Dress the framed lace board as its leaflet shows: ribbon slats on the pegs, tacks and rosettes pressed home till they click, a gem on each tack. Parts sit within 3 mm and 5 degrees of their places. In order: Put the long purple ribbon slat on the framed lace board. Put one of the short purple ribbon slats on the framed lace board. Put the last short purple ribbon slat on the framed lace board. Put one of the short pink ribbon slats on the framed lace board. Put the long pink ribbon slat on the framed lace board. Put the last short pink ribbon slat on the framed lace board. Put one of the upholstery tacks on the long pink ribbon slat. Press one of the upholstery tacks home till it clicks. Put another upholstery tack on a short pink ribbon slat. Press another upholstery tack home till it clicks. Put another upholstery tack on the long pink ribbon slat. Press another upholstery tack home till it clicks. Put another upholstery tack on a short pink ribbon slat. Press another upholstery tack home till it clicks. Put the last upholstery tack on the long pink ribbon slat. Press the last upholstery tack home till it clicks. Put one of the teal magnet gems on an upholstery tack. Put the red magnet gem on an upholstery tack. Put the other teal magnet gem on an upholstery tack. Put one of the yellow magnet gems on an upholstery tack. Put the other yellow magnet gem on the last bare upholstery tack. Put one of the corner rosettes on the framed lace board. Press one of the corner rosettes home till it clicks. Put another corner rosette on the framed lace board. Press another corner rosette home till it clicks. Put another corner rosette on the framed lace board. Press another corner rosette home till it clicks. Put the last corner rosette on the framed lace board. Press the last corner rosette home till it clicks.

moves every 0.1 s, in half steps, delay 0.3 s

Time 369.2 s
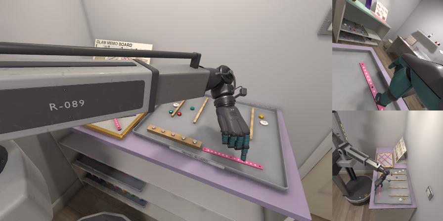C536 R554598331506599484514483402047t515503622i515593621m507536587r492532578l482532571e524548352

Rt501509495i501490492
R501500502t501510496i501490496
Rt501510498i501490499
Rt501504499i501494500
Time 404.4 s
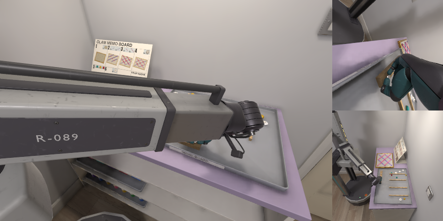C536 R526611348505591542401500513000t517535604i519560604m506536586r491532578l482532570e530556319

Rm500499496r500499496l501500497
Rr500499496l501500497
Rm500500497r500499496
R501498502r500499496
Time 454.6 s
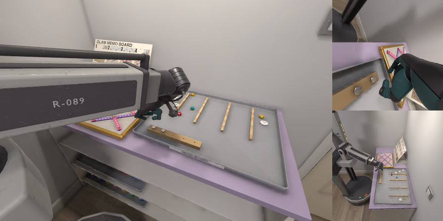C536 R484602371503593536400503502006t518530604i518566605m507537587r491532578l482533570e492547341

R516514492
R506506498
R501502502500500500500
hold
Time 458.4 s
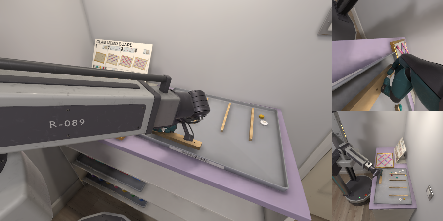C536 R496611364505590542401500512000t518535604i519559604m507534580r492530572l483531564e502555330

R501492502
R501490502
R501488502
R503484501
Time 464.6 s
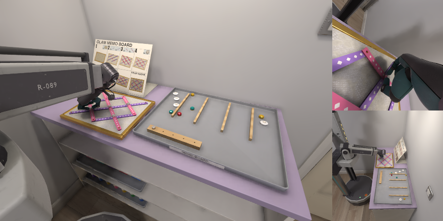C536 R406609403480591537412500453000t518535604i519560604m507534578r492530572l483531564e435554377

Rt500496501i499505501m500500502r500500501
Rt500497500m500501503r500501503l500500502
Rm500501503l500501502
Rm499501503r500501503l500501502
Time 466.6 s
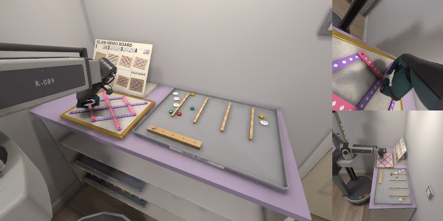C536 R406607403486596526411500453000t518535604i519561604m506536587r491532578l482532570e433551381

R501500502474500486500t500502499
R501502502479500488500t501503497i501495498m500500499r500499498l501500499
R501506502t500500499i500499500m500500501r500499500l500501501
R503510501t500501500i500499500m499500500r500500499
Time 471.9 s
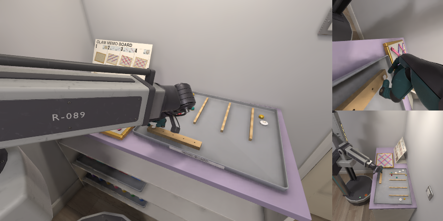C536 R486608369505590542401500511007t518529604i518566605m507536587r491532578l482533570e493553334

hold
hold
Rt500501500i500499500
Rt500505501i501495500
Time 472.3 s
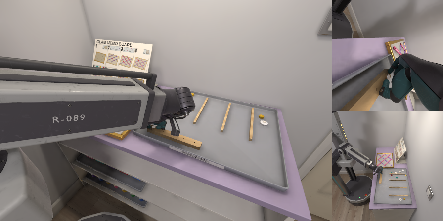C536 R486611369505590542401500512007t518529604i518566605m507536587r491532578l482533570e493555334

hold
Rt500504500i501495499
Ri500495499
Rt500501500i500495499
Rt500498499i500499499m500500499l501500500
Rt500500498i500499499m500499497r500499496l501499497
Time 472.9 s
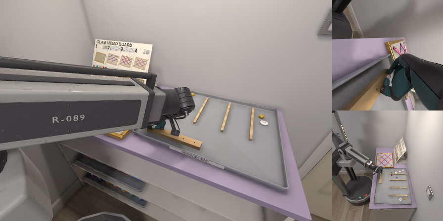C536 R486611369505591542401500512000t517534604i519561604m507536587r491532578l482533570e493555334

Rt501503499i501497499m500498496l501499496
Rm500498496r500499496
Rt500502500m500498496r500499496l501500497
Rt500502499m500499496r500499496
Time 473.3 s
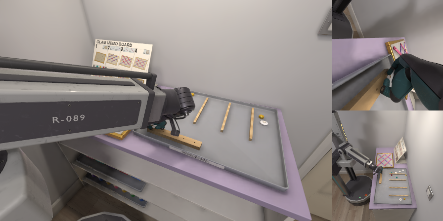C536 R486611369505591542401500512000t517533603i519560604m507536585r491531577l482532569e493555334

Rr500499496l501500498
Rm500500497
hold
R501498502
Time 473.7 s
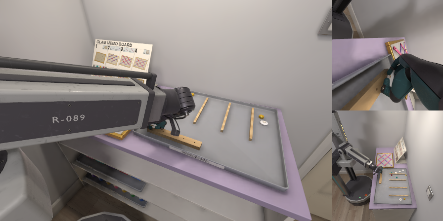C536 R486611369505591542401500512000t517534604i519559604m507534581r491530573l482532565e493555334

R501496502
R501494502
R503490501
R503488501
R500484500t500502498i500496498r500500498
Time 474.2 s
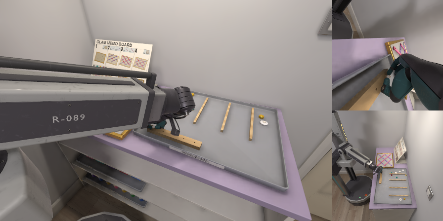C536 R486610369505591542401500512000t517535604i519559604m507534578r491530572l482531564e493555334

R500480500
R501476502
R501474502
R493466509500498500500
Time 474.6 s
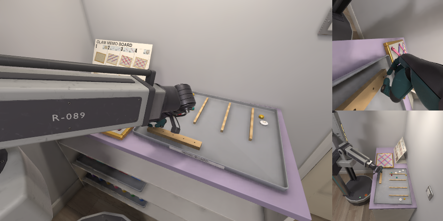C536 R486608369505591542401500512000t518535604i519559604m507534578r491530571l482531564e493553334

R482462521498494501500
R460474544498488501500
R437490563498484501500
R426498573498482501500
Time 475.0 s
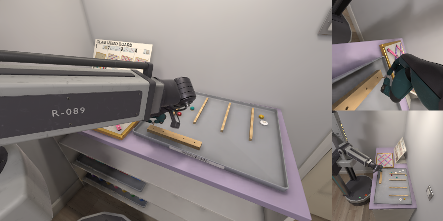C536 R485602370505591542401500511000t518535604i519559604m507534578r492530571l482531563e492548334

R425500576500480500500
R425502576501478502500
R424500574501480502500
R422500573501480502500
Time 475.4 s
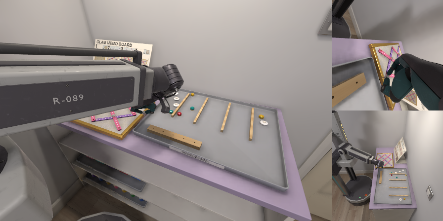C536 R474598381501591541400500501000t518535604i519559604m507534578r492530571l482531563e484545346

R422500573501480502500
R422502573501480502500
R421500571501480502500
R421500569503480501500
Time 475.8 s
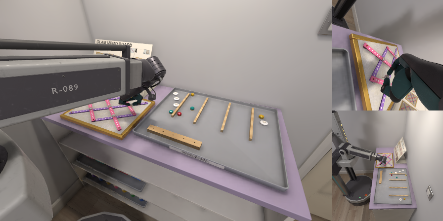C536 R457598396495592540401500486000t518535604i519559604m507534578r492530571l482531563e474545363

R421500569503480503500
R420500567503480503500
R420500567503480501500
R424500561503480501500
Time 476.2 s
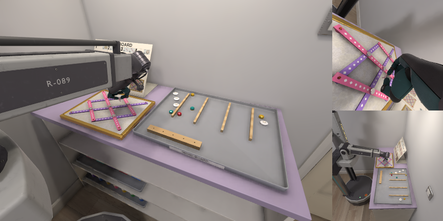C536 R440598410489592538404500472000t518535604i519559604m507534578r492530571l482531563e462545380

R436504553503482503500
R460518536
R481530518503496501500
R496524506
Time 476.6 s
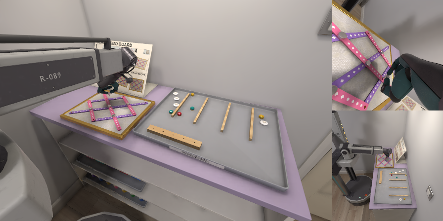C536 R423598424483591537409500458000t518535604i519559604m507534578r492530571l482531563e449546396

hold
hold
hold
hold
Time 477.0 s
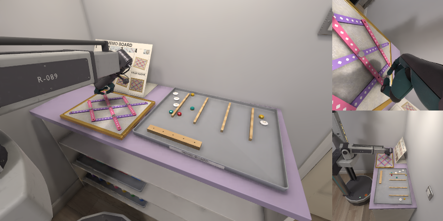C536 R417603428481591537411500454000t518535604i519559604m507534578r492530571l482531563e445550402

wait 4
R502506499
R501512497
R501512497
R502510499
R501508502
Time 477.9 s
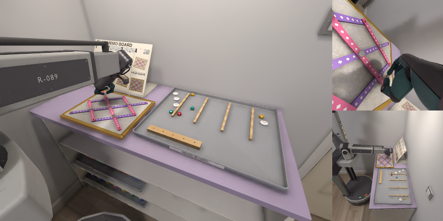C536 R417603428481591538411500454000t518535604i519559604m507534578r492530571l482531563e445550402

R499508503
R500506500
R502506499
hold
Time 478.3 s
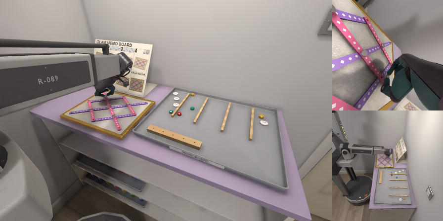C536 R417606428481591538411500454000t518535604i519559604m507534578r492530571l482531563e445552402

hold
R504504501
R504508501
R500510500
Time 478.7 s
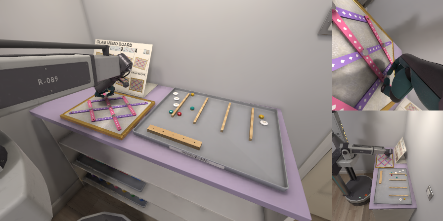C536 R417607428481591538411500454000t517535604i519559604m507534578r492530571l482531563e445553402

R499510503
R501510502
hold
R503508501
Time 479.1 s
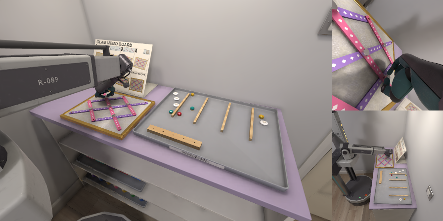C536 R417607428480591538411500454000t517535604i519559604m507534578r492530571l482531563e445554402

hold
hold
Rt500502500
Ri500499499
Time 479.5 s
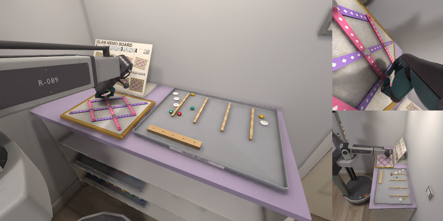C536 R417608428481591538411500454000t517535604i519559604m507534578r492530571l482531563e445555402

Rt500500501i500501500m500500501r500500499l501500501
Rt500497501i499505501m500501503r500501503l500501502
Rt500494502i498509502r500502504l500500502
Rt500494501i498508503m500501503r500502504l500500505
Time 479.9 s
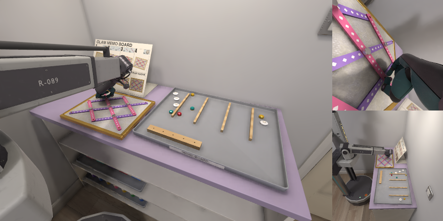C536 R416609428481591538411500454000t517537603i519555602m507534578r492530571l482531563e445555402

Rm500501503r500501503l500500505
Ri500502501m500501503l500501502
Rm500501503r500500501l500501502
Rm499501503r500500501l500501502
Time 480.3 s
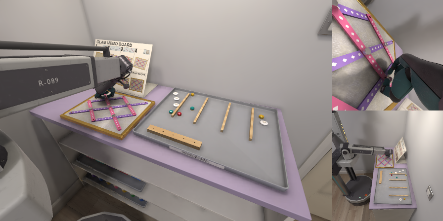C536 R416609428481591538411500454001t517532604i518563604m507534581r492531575l482531566e445555402

hold
Rm500501502
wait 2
R502496499
R502492499
R502486499
R503482501498498501500t500499500i499501500
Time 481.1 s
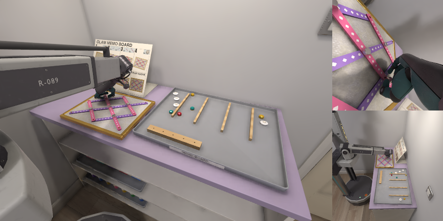C536 R416609428481591538411500454005t517531604i518565605m507536587r492532578l482532570e445555402

R499484503492494494500t500498500i499502500
R496490506488490490500
R495492510482486485500
R493490511477484483500
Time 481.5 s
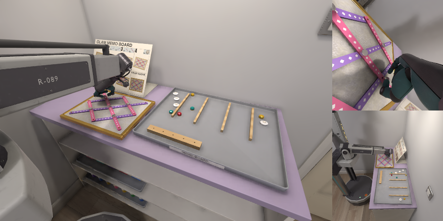C536 R416606428480591536412500453005t517530604i518565605m507536587r492532578l482532570e445553402

R491488512474482482500
R493488511472482482500
R493490511475482483500
R495492510478484487500
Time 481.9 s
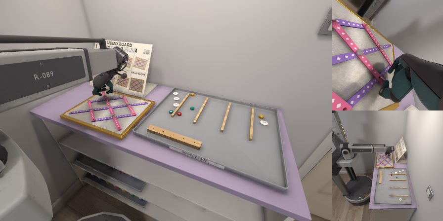C536 R415604430488597522417502444008t517529604i518567605m507537587r492532578l482532570e440549411

R496498508481488490500
R498504505487492492500
R499504503492496496500
hold
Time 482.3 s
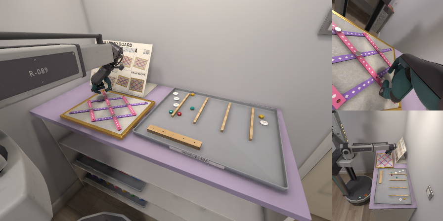C536 R414603431498600504425501434008t517529604i518567605m507537587r492532578l482532570e432547424

hold
hold
hold
hold
hold
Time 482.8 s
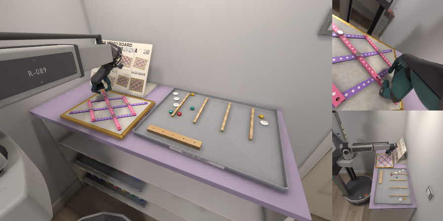C536 R413603431500600499427500432008t517529604i518567605m507537587r492532578l482532570e430548429

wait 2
R501500502494500496500
R501502502490500491500
R501502502487500488500
R503502501487498488500
R503502501488498490500
R502502499491500493500
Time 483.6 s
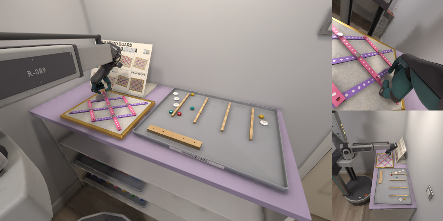C536 R413604431504600495427500432008t517529604i518567605m507537587r492532578l482532570e428549431

hold
hold
hold
R503508501
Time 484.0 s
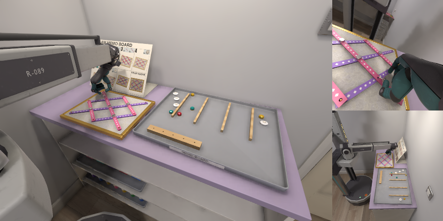C536 R414604431511599488427500432008t517529604i518567605m507537587r492532578l482532570e425550435

R503516501
R503518501
R502518499
R502518499
R502518499
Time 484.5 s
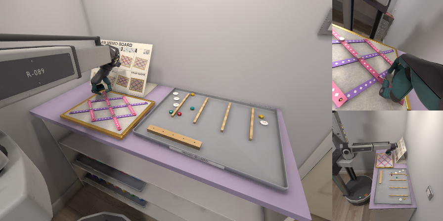C536 R414606431511599487427500432008t517529604i518567605m507537587r492532578l482532570e425551435

R502514499
R502512499
hold
hold
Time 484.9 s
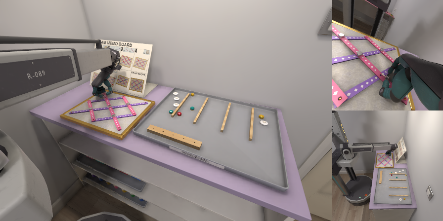C536 R414609431511599488427500432008t517529604i518567605m507537587r492532578l482532570e425555435

hold
Rt500504500i500496499
Rt500505500i501495499
Ri501495499
Ri501495499
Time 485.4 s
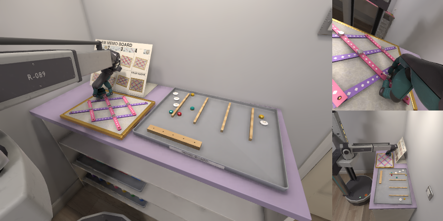C536 R414611431511599488427500432007t517529604i518566605m507537587r492532578l482532570e425556435

Ri500495499
Rt500499499i500499499m500499499
Rt500500499i500499499m500498496r500499496l501499497
Rt501502499i501497499l501499496
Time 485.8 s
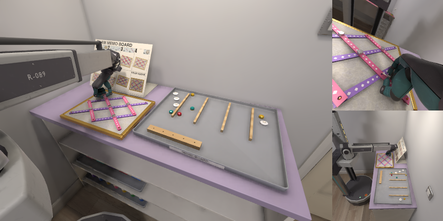C536 R414611431511599488427500432001t517533604i519561604m507537587r492532578l482532570e425556435

Rt501503499m500498496r500499496
Rt500503499m500498496r500499496l501500497
Ri500497498m500499496r500499496l501500497
Rt499501499r500499496
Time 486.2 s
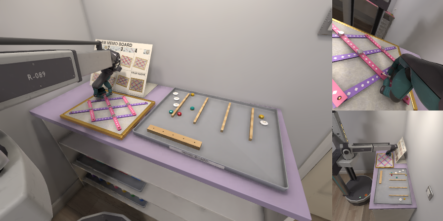C536 R414611431511599488427500432000t518533604i519560604m507535583r492531575l482531567e425556435

Rm500500498
R502498499
R503492501t500501500
R503486501
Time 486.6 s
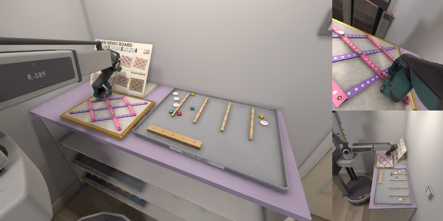C536 R414611431511599488427500432000t518534603i518561604m507534579r492530571l483531563e425556435

R502482499
R502478499
R502476499
R502476499
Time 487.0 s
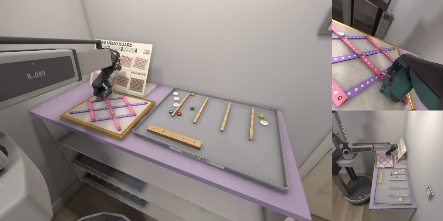C536 R414609431511599488427500432000t518534604i519560604m507534578r492530571l483531563e425555435

R502478499
R503484501
R503492501
hold
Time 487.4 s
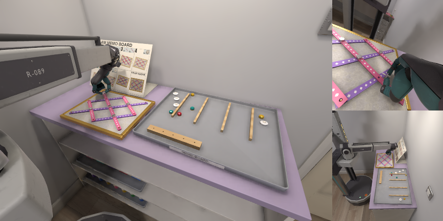C536 R414604431511599488427500432000t518534604i519560604m507534578r492530571l483531563e425551435

hold
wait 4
R508480497499504498500
R516466496501510496500
R528472494501518496500
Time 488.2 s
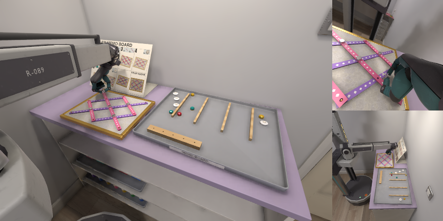C536 R414603431511599488427500432000t518534604i519560604m507534578r492530571l483531563e425549435

R537490491502526495500
R542498491502528495500
R543500491504528494500
R542500491504528494500
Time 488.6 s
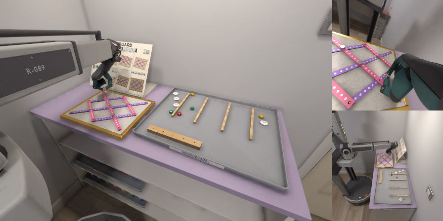C536 R418598430513598487421502439000t518534604i519560604m507534578r492530571l483531563e428545433

R543500489506530494500
R543498489509530495500
R543498489509528495500
R542500491506528494500
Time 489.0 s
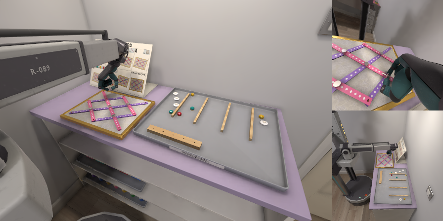C536 R426598429514598487410507457000t518534604i519560604m507534578r492530571l483531563e438544427

R542500491504528494500
R542500491504528492500t500502498m500500499
R542500491505528490500t500501498i501497499
R541500490505528490500
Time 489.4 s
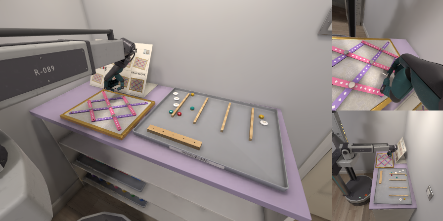C536 R435598427516598489403513478000t518534604i519560604m507534578r492530571l483531563e447542419

R541498490504528492500
R543498491504528494500
R543500491502528495500
R542500491502528495500
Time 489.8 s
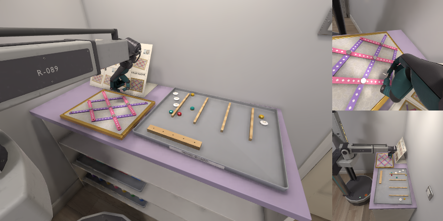C536 R443598425520597488402519498000t518534603i519561605m507534578r492530571l483531563e454541412

R542500491502528493500
R542500491504528492500
R543500491504528492500
R541500490506528494500
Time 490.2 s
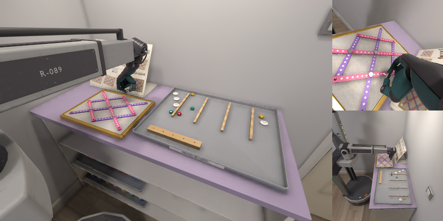C536 R452598423521597486405523519000t518534603i519561605m507534578r492530571l483531563e460540406

R541500490506528494500
R541500490506526492500
R543500491506526492500
R542500491507528491500
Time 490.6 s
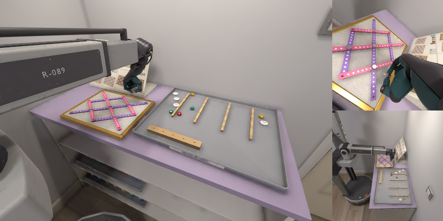C536 R460598421522596484412527539000t518534603i519561605m507534578r492530571l483531563e466539400

R542500491507528491500
R542500491507528491500
R542500491506528494500
R541500490506528494500
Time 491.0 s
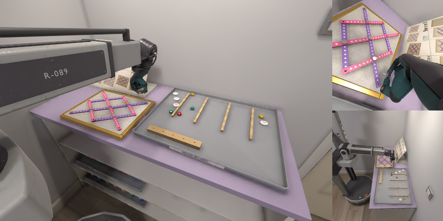C536 R469598419525596484423529557000t518534603i519561605m507534578r492530571l483531563e470538393

R543500489507528491500
R542500491507526491500
R542500491507526491500
R542500491507528491500
